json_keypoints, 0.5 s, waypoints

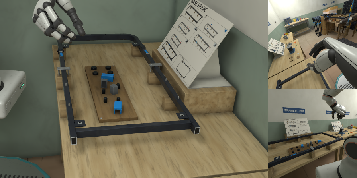R 469 -187 373, 67 -31 -68, -43 -90 -1, 38, tips 21 36 177, 33 96 178, 9 96 178, -14 57 94, -31 56 85. Base. Camera 671 -1317 764, 0 89 -45, 100 3 6
{"arm": {"points": [388.2, -150.5, 454.6, 481.0, -161.1, 373.9, 456.1, -213.6, 373.1], "thumb": [21.1, 36.5, 176.8], "index": [33.2, 95.9, 177.7], "middle": [8.6, 95.8, 177.7], "ring": [-14.0, 56.7, 93.8], "little": [-30.6, 55.7, 84.9]}, "base": [0.0, 0.0, 0.000]}

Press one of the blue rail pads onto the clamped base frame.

{"arm": {"points": [406.5, -144.0, 438.0, 492.0, -141.6, 349.0, 474.8, -196.9, 349.8], "thumb": [21.2, 37.2, 176.3], "index": [33.2, 96.1, 177.8], "middle": [8.6, 96.0, 177.7], "little": [-30.3, 55.7, 85.0]}, "base": [0.3, 0.1, 0.000]}
